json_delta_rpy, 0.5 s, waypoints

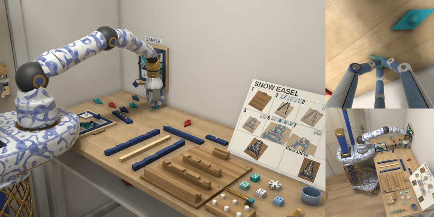R 685 27 24, 1 0 -100, 90 44 0, 8, tips 0 -11 147, 11 6 146, -11 6 147. Base. Camera -521 -1190 696, 67 64 -37, 69 -72 0

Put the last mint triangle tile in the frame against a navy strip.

{"arm": {"position": {"x": -3.0, "y": 0.6, "z": 30.1}, "rotation": {"roll": 0.0, "pitch": 0.0, "yaw": 1.0}, "grip": 0.00, "thumb": {"thumb_x": 0.0, "thumb_y": 6.4, "thumb_z": -3.1}, "index": {"index_x": -8.2, "index_y": -4.6, "index_z": -4.6}, "middle": {"middle_x": 8.5, "middle_y": -5.4, "middle_z": -4.9}}, "base": {"forward": 0.1, "left": 0.1, "turn_left": 0.0}}
